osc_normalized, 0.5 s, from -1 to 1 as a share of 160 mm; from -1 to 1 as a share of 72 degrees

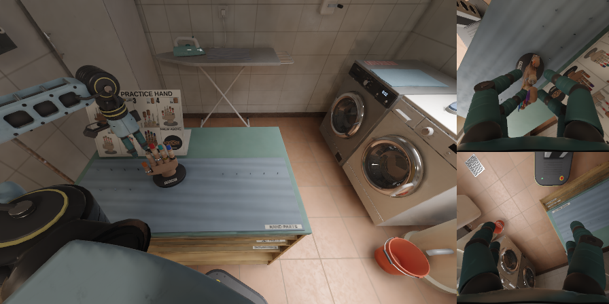R 334 -240 456, 0 0 -100, 0 100 0, 112, tips 19 -66 131, 19 66 131, -19 66 131, -19 -66 131. L 308 486 222, 0 0 -100, 33 94 0, 32, tips 19 24 131, 19 -24 131, -19 -15 130, -19 14 130. Base. Head 29 49. Camera 120 38 633, 58 31 -75, 48 -88 0

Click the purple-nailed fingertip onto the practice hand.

[0.000, 0.000, 0.000, 0.000, 0.000, 0.000, -1.00, 0.000, 0.000, 0.000, 0.000, 0.000, 0.000, 0.000, 0.000, 0.000, 0.000, 0.000, 0.000, -0.001, 0.005, -0.062, -0.032, 0.005, -0.025, 0.43, 0.000, 0.000, 0.000, 0.000, 0.000, 0.000, 0.000, 0.000, 0.000, 0.000, 0.000, 0.000, 0.000, 0.000, 0.000, 0.000, 0.000]
